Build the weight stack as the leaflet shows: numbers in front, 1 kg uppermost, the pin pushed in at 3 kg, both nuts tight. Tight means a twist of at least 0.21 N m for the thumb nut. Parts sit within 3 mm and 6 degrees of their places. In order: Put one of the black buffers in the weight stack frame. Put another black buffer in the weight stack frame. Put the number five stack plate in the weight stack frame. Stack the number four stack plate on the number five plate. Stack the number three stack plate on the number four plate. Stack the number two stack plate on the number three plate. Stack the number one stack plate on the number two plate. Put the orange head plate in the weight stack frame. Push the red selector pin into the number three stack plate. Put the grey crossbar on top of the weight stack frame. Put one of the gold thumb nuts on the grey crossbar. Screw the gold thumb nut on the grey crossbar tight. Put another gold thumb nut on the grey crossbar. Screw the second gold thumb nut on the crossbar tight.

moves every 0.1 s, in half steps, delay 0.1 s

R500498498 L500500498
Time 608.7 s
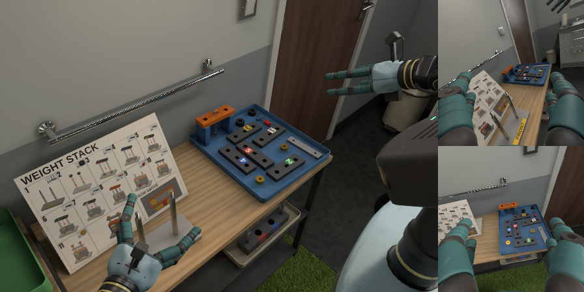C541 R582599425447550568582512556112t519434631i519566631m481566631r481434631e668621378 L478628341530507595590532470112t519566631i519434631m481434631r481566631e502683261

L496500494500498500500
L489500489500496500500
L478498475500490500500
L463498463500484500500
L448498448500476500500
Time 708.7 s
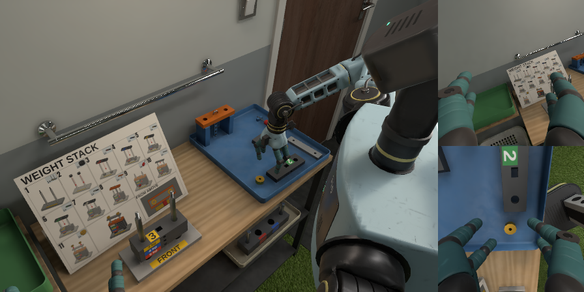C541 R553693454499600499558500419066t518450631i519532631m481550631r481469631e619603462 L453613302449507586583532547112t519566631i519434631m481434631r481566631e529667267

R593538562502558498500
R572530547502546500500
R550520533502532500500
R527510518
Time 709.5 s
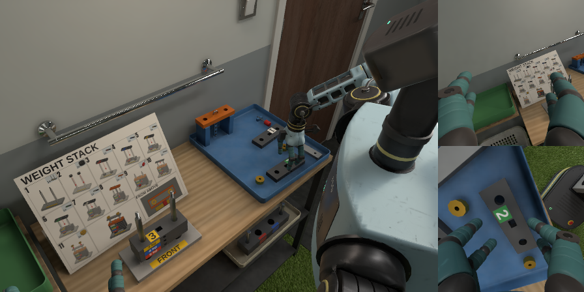C541 R570701466500600500523500403066t518450631i519532631m481550631r481469631e630600455 L453613302449507586582532547112t519566631i519434631m481434631r481566631e529667267

hold
hold
R500498496
hold
R500500496
R500500498
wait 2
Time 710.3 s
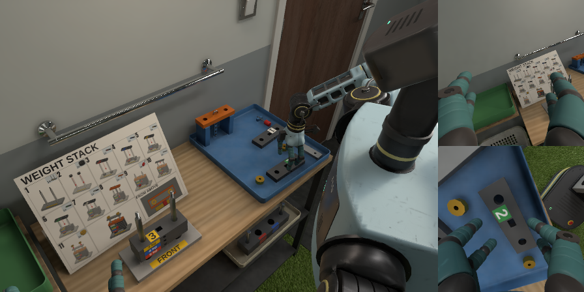C541 R570701466500600500523500403066t518450631i519532631m481550631r481469631e630600455 L453613302449507586582532547112t519566631i519434631m481434631r481566631e529667267

R500514498500498500500
R502532496
R502548496
R500550498
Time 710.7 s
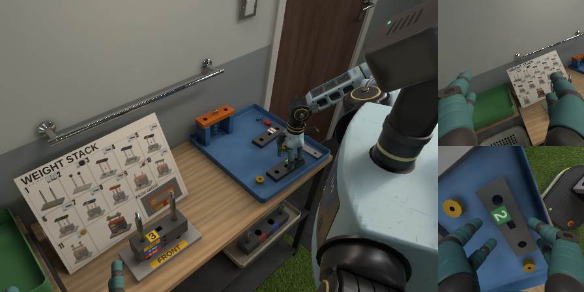C541 R570704465500600500524500403066t518450631i519532631m481550631r481469631e629600456 L453613302449507586582532547112t519566631i519434631m481434631r481566631e529667267

R500544498
R502534498
hold
hold
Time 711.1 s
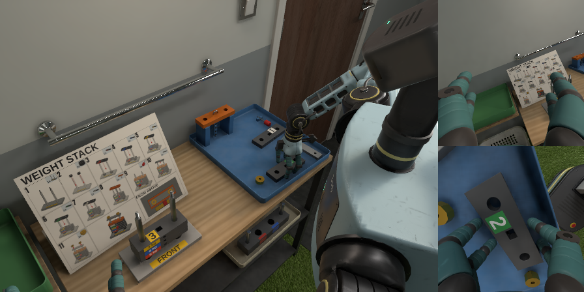C541 R570712465500600500524500403066t518450631i519532631m481550631r481469631e624602459 L452613302449507586583532547112t519566631i519434631m481434631r481566631e529667267

R502500500
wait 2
Rt500512500i500488500m500488500r500512500
hold
Rt500512500i500488500m500489500r500512500
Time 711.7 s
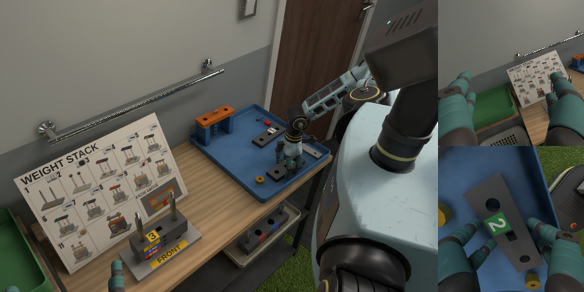C541 R570712465500600500524500403061t518453631i519530631m481548631r481471631e623603460 L453613302449507586582532547112t519566631i519434631m481434631r481566631e529667267

Rt500505500i500492498m500492500r500507498
Rt500516499i500476491m500475498r500523491
Rt500526496i500463482m500459491r500536482
Rt500529495i500460480m500456489r500539480
Ri500461480
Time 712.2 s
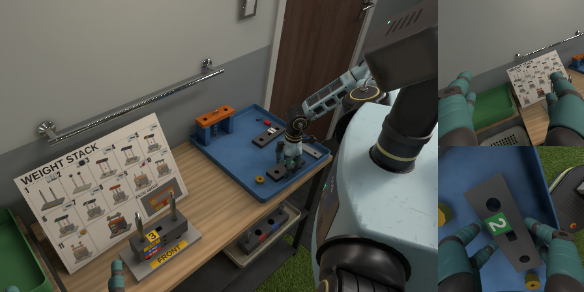C541 R570712465500600500525500403052t518458631i519526631m481543631r481475631e623603460 L453613302449507586582532547112t519566631i519434631m481434631r481566631e529667267

R500490498
R500474498
R500450498i500460479
R502422498t500525495i500461480r500539479e546482467
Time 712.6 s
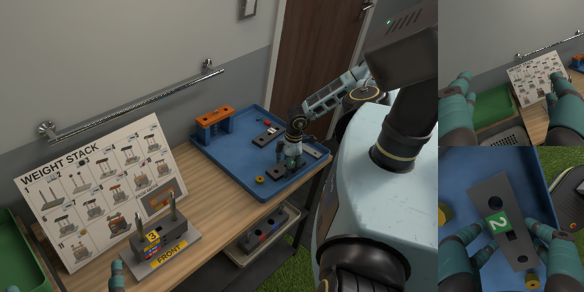C541 R570712465500600500525500403050t518460631i519526631m481541631r481475631e624602459 L452613302449507586583532547112t519566631i519434631m481434631r481566631e529667267

R500416498e548480465
R500418498e540484467
R500442498e525488478
R500466498e515494487
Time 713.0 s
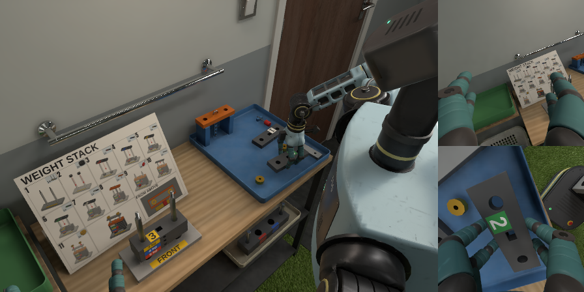C541 R570699466500600500524500403050t518461631i519526631m481541631r481475631e631599454 L453613302449507586582532547112t519566631i519434631m481434631r481566631e529667267

hold
hold
hold
R489486491500492500500
